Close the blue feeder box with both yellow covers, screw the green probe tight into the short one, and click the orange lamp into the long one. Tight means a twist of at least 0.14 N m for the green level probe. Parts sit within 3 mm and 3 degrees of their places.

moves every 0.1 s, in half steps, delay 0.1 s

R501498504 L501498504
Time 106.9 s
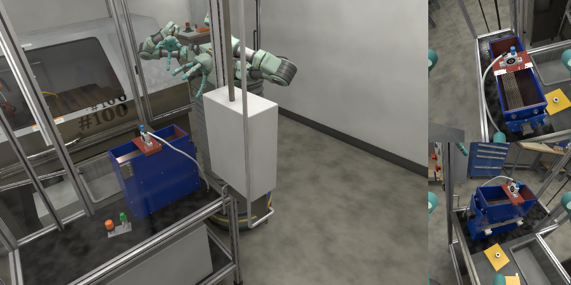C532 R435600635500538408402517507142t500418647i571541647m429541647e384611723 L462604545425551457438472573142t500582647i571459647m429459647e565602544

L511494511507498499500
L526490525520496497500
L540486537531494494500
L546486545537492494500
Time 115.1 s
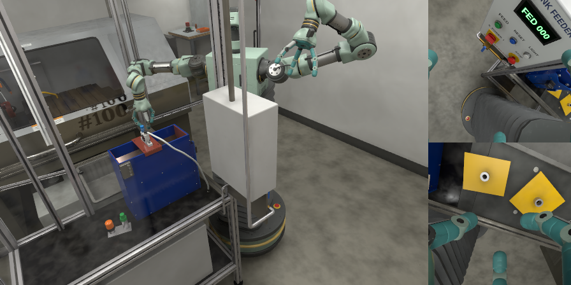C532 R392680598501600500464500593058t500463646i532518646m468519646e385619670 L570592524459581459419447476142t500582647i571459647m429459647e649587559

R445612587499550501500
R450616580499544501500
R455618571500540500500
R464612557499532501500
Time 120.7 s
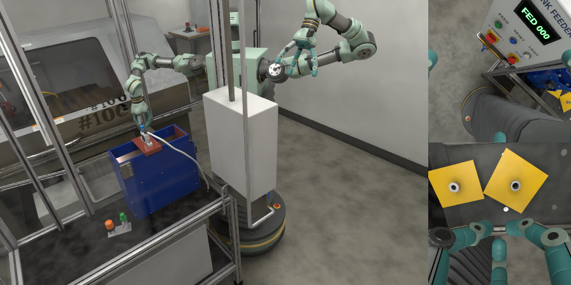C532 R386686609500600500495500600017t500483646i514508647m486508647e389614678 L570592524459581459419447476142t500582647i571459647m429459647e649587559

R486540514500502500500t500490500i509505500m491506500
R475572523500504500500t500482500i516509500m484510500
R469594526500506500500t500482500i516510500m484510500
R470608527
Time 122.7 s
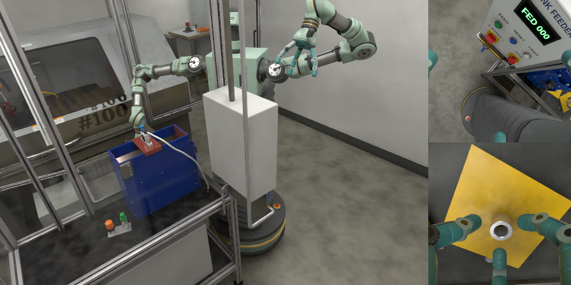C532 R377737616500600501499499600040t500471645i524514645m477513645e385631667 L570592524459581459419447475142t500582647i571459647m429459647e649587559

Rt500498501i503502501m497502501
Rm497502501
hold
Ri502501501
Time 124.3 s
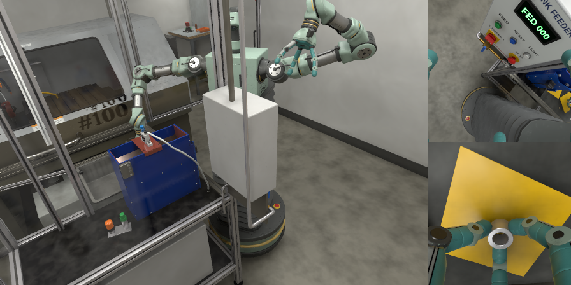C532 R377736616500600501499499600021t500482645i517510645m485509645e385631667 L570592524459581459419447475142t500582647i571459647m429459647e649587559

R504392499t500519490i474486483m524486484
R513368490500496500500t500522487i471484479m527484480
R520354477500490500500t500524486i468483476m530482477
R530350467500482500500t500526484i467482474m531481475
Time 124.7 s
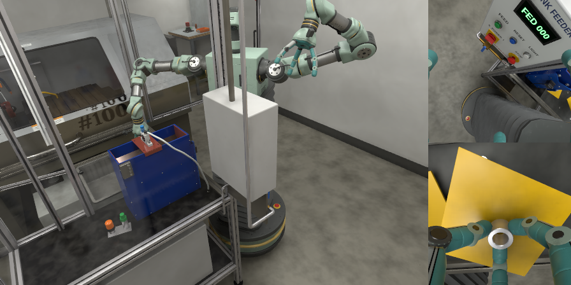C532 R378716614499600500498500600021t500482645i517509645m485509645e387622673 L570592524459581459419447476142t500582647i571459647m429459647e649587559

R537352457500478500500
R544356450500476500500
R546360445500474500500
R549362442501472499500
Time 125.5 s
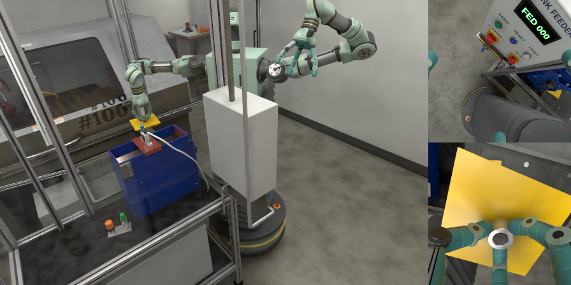C532 R395665595499600500467500594021t500482644i517509645m485509645e384619665 L570592524459581459419447475142t500582647i571459647m429459647e649587559

R572390413501474499500e477472356 Le501500501
R577406402501478499500e488454347
R584422395501482499500e502438344
R587446386500488500500e513446347
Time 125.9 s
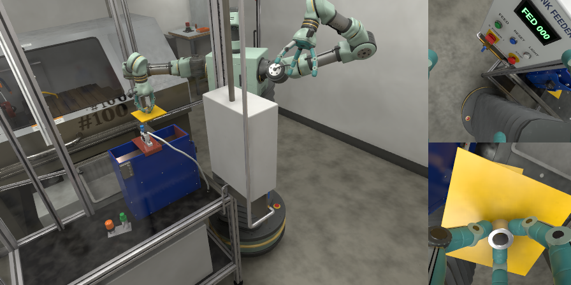C532 R410645575500600500451500587021t500482644i517509645m485509645e380612633 L570592524459581459419447475142t500582647i571459647m429459647e649587560

R587468384500492500500e526458349
R581490389
R574502399
R567516409499498499500
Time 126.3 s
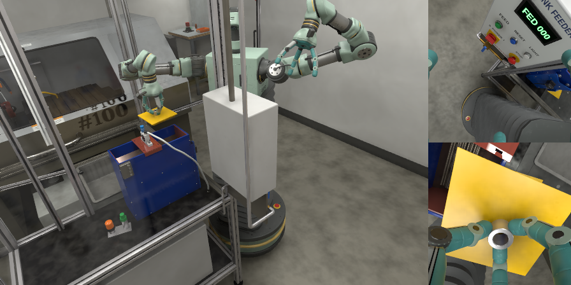C532 R425642555499600501448499585021t500482644i517509645m485509645e385606607 L570592523459581459419447475142t500582647i571459647m429459647e649587560

R559524418t500525485i466483474m530480476
R546532436497498500500
R534534455
R517524477
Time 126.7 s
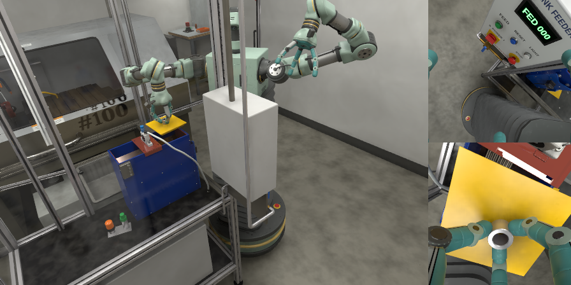C532 R435647541499600501447499585021t500482644i517510645m485508645e392609592 L571593523459581459419447475142t500582647i571459647m429459647e649587560

R507510493
hold
hold
hold
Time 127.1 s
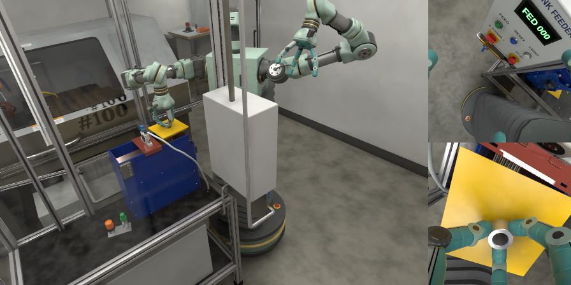C532 R436649540499600500447500585021t500482644i517510645m485508645e392611591 L570592524459581459419447476142t500582647i571459647m429459647e649587560

hold
hold
R497498506
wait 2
R499496504
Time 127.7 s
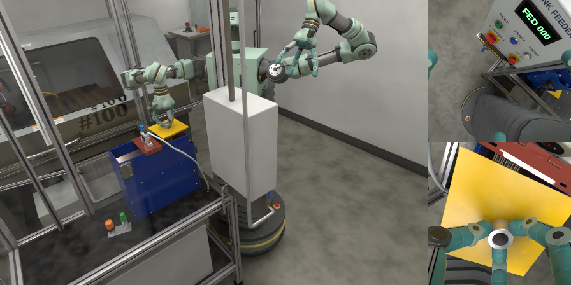C532 R435649540499600500447500585021t500482644i517510645m485508645e392611592 L571592523459581459419447475142t500582647i571459647m429459647e649587560

hold
hold
R497508500494506497500
R494520500491514494500i467481473m531482476
R494526500490512493500
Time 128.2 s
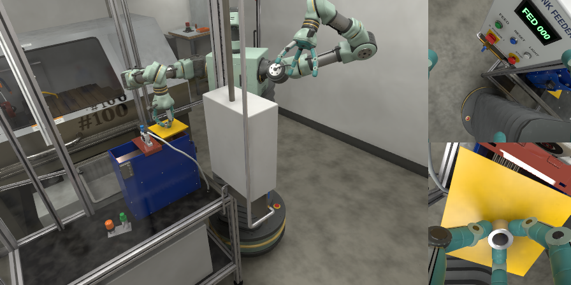C532 R435650540500600498448502586021t500482644i517510645m485508645e391613593 L571592523459581459419446475142t500582647i571459647m429459647e649587560

R496522501491506494500
R497516503
R499510504
R497504509499500499500
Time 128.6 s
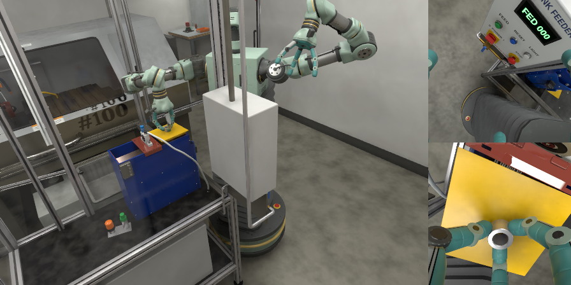C532 R434654540503600494452507588021t500482644i517509645m485509645e390618595 L570592524459581459419447475142t500582647i571459647m429459647e649587560

R496500510500500500500
R497500509503500503500
R500504506509500506500
R503506503511500508500
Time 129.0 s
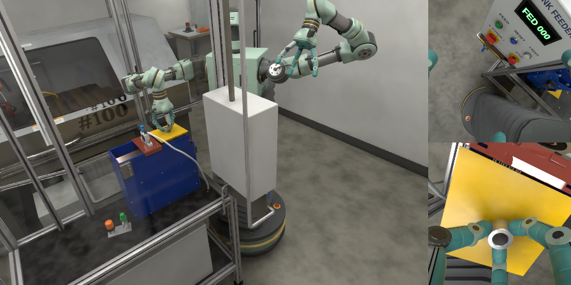C532 R434655540503600494452507588021t500482645i517509645m485508645e390618595 L571592523459581459419447475142t500582647i571459647m429459647e649587560

R504506501510500507500
R504506501507500504500
R503506503
hold
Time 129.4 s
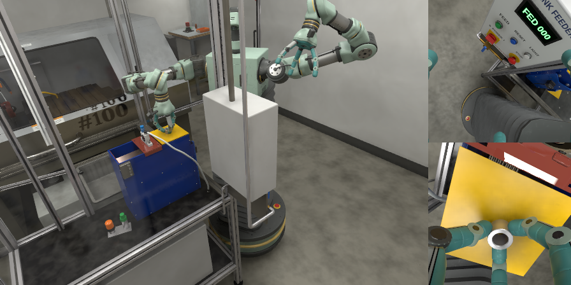C532 R435657540499600500452499588021t500482645i517510645m485508645e392616592 L571593523459581459419447475142t500582647i571459647m429459647e649587560

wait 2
Rt500520489i474485482m524485484
R500498503t500507497i490495495m509494496
R500496503t500499500i501500500m499500500
R500490503t500498500i501501500m498501500
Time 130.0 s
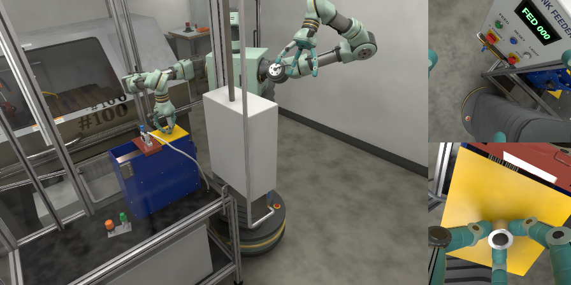C532 R435657540499600501452499588021t500482645i517510645m484509645e392616592 L570592523459581459419447475142t500582647i571459647m429459647e649587560

R494472506499500501500t500497500i502501500m498501500
R487450510497500503500t500497500i502502500m497502500
R470436521494500506500t500486501i511506501m487508501e489456526
R449436534490500510500t500484501i512507501m485509501e480458545
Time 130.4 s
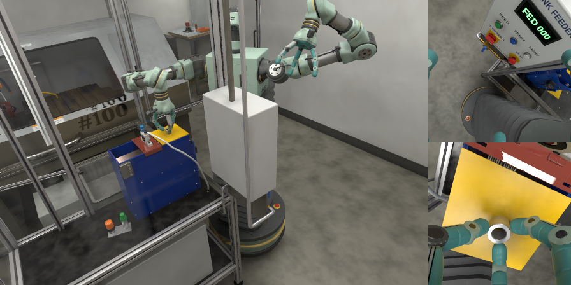C532 R434652541498600500452499588030t500477645i520512646m481511645e391611593 L571593523459581459419447475142t500582647i571459647m429459647e649587560

R420448550487500516500t500488501i510506501m489507501e467464579
R397464564483500520500i506503500e460476606
R382484574482500521500e458492628
R376500577480500523500e464510636
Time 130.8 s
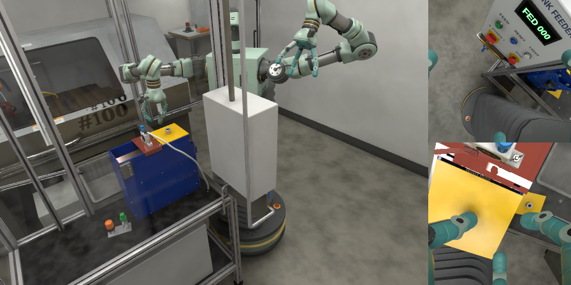C532 R418643549488599491452502588058t500463646i532518647m468519647e384606611 L571592523459581459419446475142t500582647i571459647m429459647e649587560

R384522577485500521500m499500500
R399542574486500517500
R424566568493500510500
R447586563499500501500
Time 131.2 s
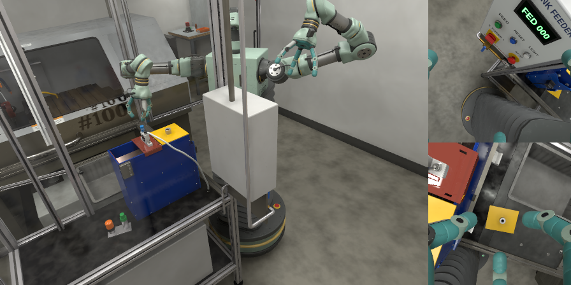C532 R397648562476595480452506587059t500463646i533519646m467519647e380612636 L570592524459581459419447475142t500582647i571459647m429459647e649587560

R472608554506500494500
R492624548508500489500
R510634541513500484500
R523638537515500482500
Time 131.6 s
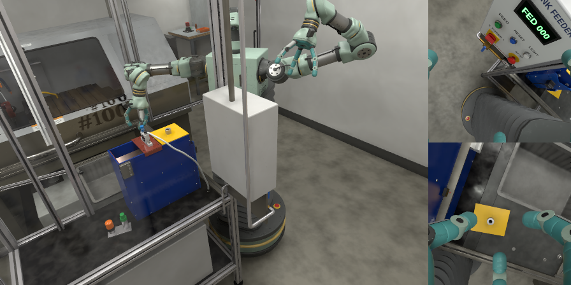C532 R392666571479596483452505587059t500463646i533519646m467519647e380619646 L570592524459581459419447475142t500582647i571459647m429459647e649587560

R528640531517500480500
R528640528515500482500
R527638524513500482500
R523634522510500484500
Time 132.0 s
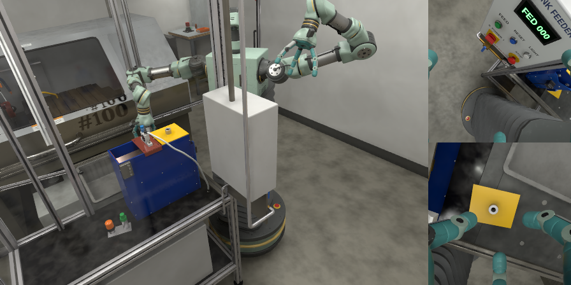C532 R397692577491599493452501588059t500463646i533519646m467519647e381628648 L570592524459581459419447475142t500582647i571459647m429459647e649587560

R517622517508500489500
R513608513507500493500
R509588508504500496500
R506566506
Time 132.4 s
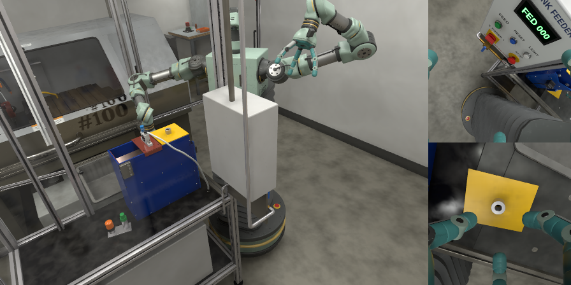C532 R400715580499600500452500588059t500463646i533519646m467519647e382637645 L570592524459581459419447476142t500582647i571459647m429459647e649587560

R501538504
hold
hold
hold
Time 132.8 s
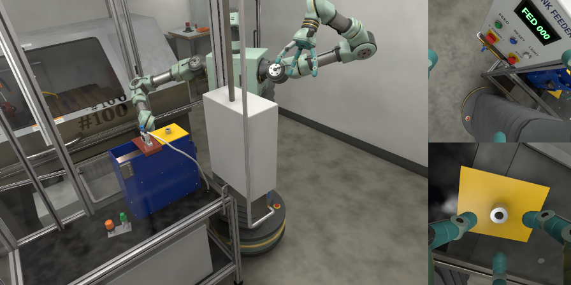C532 R401725581500600501452499588059t500463646i533519646m467519647e383641644 L570592524459581459419447476142t500582647i571459647m429459647e649587560

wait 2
R503498500
hold
R503496500
hold
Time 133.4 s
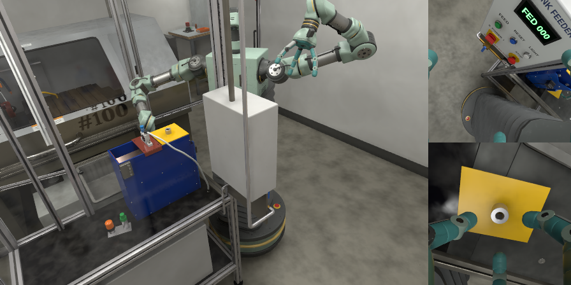C532 R401725581500600501452499588059t500463646i533519646m467519647e383641644 L570592524459581459419447475142t500582647i571459647m429459647e649587560

hold
hold
R499516501t500504500i497498500m504498500
R499534501499500499500i496498500
R501552501t500504500i496498500m504498500
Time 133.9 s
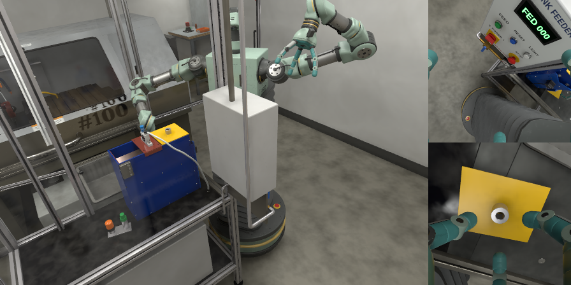C532 R401725581500600500452500588058t500463646i532518646m468518647e383642644 L570592524459581459419447475142t500582647i571459647m429459647e649587560

R501556501t500501500i499500500m501500500
R501552501t500508498i491495497m510494497
R500542503t500502500i498499500m502499500
R500524503t500507498i491495497m509494497
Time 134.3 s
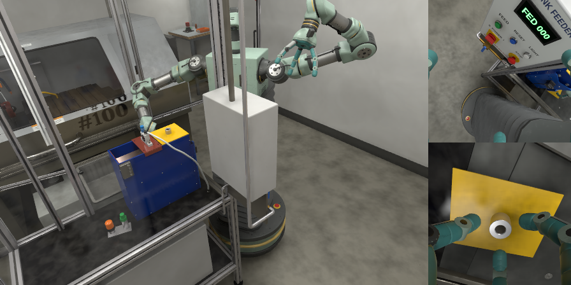C532 R401736581500600500452500588043t500470645i526515645m475515645e385648642 L570592524459581459419447475142t500582647i571459647m429459647e649587560

R501510501t500498501i502501501m497501501
Ri502501501
R501498501
Ri502501501
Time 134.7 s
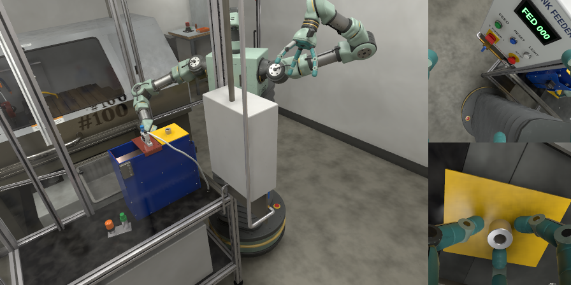C532 R401739581500600500452500588042t500471646i525514645m475514646e385648642 L570592524459581459419447475142t500582647i571459647m429459647e649587560

Rt500503501i498499501m503499501
Rt500511500i491495500m510495500
Rt500512500i490494500
Rt500506500i495497500m505497500
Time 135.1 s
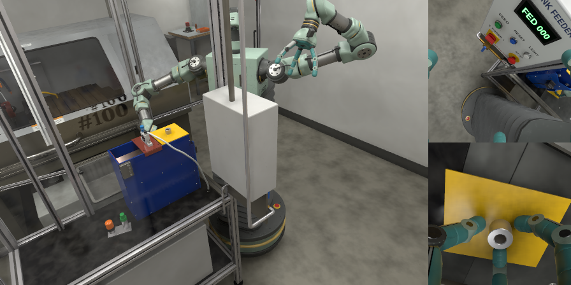C532 R401739581500600500452500588029t500478647i520511647m481511647e385648642 L570592524459581459419447475142t500582647i571459647m429459647e649587560

Rt500508496i489494495m511494495
Rt500518490i477487486m523487486
Rt500521488i473485482m526485482
Rt500520490m525486484
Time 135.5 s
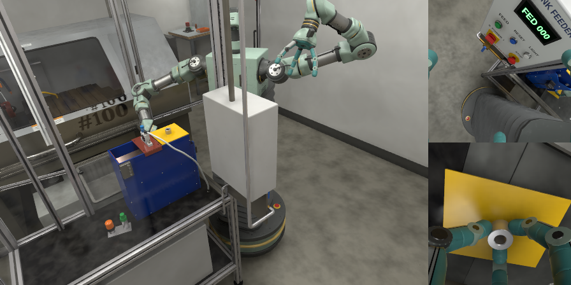C532 R401739581500600500452500588021t500482645i517510645m484509645e385648642 L570592524459581459419447475142t500582647i571459647m429459647e649587560

R501494501i475485484m524486484
R501476501
R501450501
R499418501
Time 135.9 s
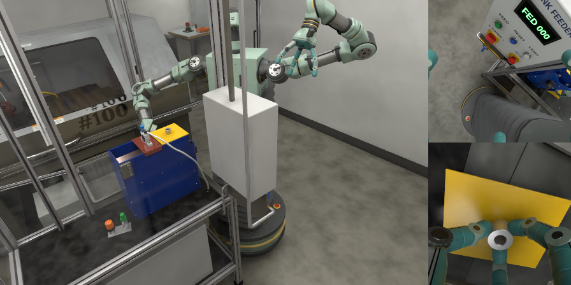C532 R401735581500600500452500588021t500482645i516510645m484509645e384647643 L570592524459581459419447475142t500582647i571459647m429459647e649587560

R499392499t500521489i474484482m526485483
R487370493500502500500t500523487i471483479m529483479
R476358485500504500500t500526484i468481475m532481475
R462352476500506500500t500527483i467480473m533481474
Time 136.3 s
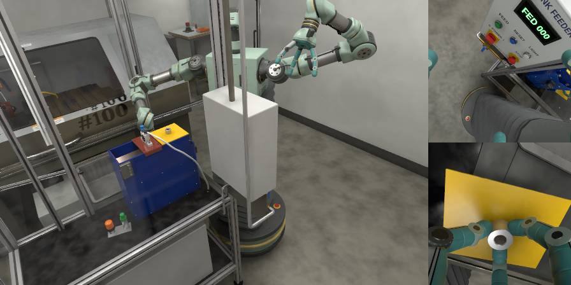C532 R399713579500600499453501588020t500482645i516509645m484509645e382637645 L570592524459581459419447475142t500582647i571459647m429459647e649587560

R453354471500506500500
R445358465501508499500
R439360462501508499500
R435362458500508500500
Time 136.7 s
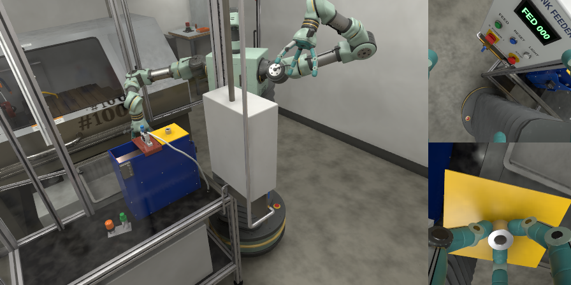C532 R389687573500600500457500590020t500483645i517509645m485509645e380627643 L570592524459581459419447475142t500582647i571459647m429459647e649587560

R435364455500508500500
R437366449501508501500
R442368442501510501500
R450372428500510500500
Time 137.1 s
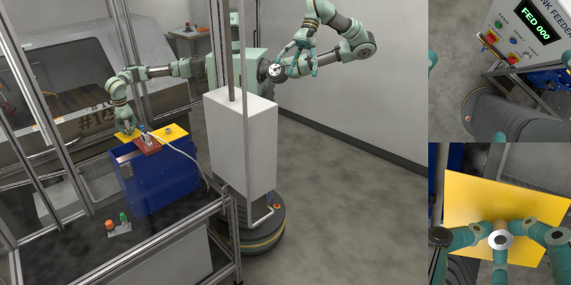C532 R377663563501600500462500593020t500483645i517509645m485509645e380616632 L570592524459581459419447475142t500582647i571459647m429459647e649587560

R463382415500508500500
R484400403500506503500
R505422395500506503500
R530448387
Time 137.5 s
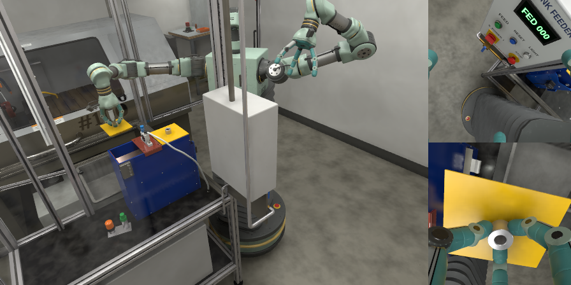C532 R373645546501600500467500594020t500483645i517509645m485509645e384604613 L570592524459581459419447475142t500582647i571459647m429459647e649587560

R549472382
R559492387
R559504395499502501500
R555514405
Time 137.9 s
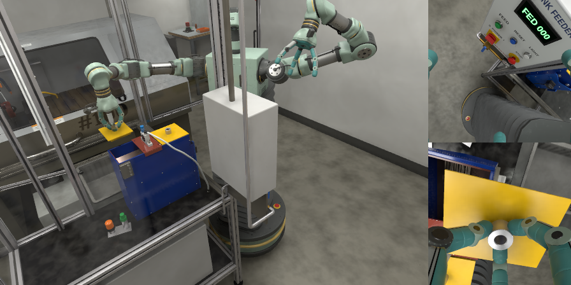C532 R382642524501600500468500595020t500483645i517509645m485509645e394600592 L570592523459581459419447475142t500582647i571459647m429459647e649587560

R552522413
R542530432
R532534453
R517524477
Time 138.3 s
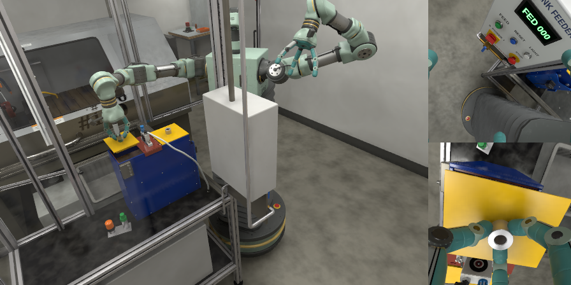C532 R391647510500600500468500595020t500483645i517509645m485509645e402603579 L571593523459581459419447475142t500582647i571459647m429459647e649587560

hold
hold
Ri466481473m532480474
R499498504
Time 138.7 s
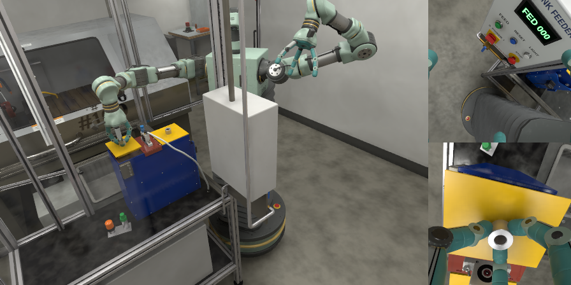C532 R391649509500600500468500595020t500483645i517509645m485509645e403604578 L570592524459581459419447475142t500582647i571459647m429459647e649587560

hold
R500500503
R501508504494500497500
R503520506490498496500
